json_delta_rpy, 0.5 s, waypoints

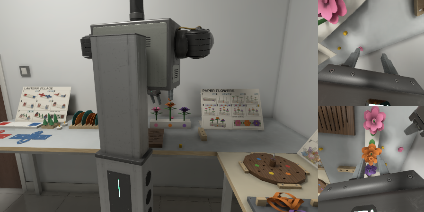R 491 -31 218, -1 0 -100, 84 55 -1, 34. L 593 107 153, 29 -17 -94, 50 87 0, 62. Base. Camera -741 -369 474, 92 32 -24, 32 -95 -1

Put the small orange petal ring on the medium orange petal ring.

{"right": {"position": {"x": 0.5, "y": 0.3, "z": -22.7}, "rotation": {"roll": 0.2, "pitch": -0.1, "yaw": -0.6}, "grip": 0.29}, "left": {"position": {"x": 0.3, "y": -0.4, "z": 0.3}}, "base": {"forward": 0.1, "left": 0.0, "turn_left": 0.0}}
